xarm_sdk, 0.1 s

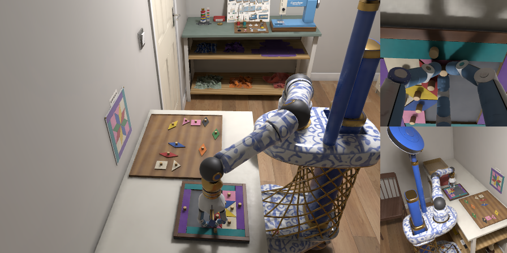R 404 499 833, 0 0 -100, 89 -46 1, 9, tips 0 -12 146, 11 6 146, -11 6 146. Base. Camera 377 1150 1717, 10 -80 -59, -99 -9 -5
arm.set_servo_cartesian([403.7, 499.1, 832.9, 179.7, 0.0, 62.4])
arm.set_gripper_position(52)
arm.move_thumb(0.0, -12.5, 145.6)
arm.move_index(10.9, 6.0, 145.9)
arm.move_middle(-10.6, 5.9, 146.1)
base.move(0.0, 0.0, 0.0)

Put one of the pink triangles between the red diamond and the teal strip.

arm.set_servo_cartesian([403.8, 498.9, 832.0, 179.7, 0.0, 62.3])
arm.set_gripper_position(82)
arm.move_thumb(0.0, -15.2, 145.7)
arm.move_index(13.6, 7.3, 146.0)
arm.move_middle(-13.1, 7.1, 146.2)
base.move(0.0, 0.2, 0.0)
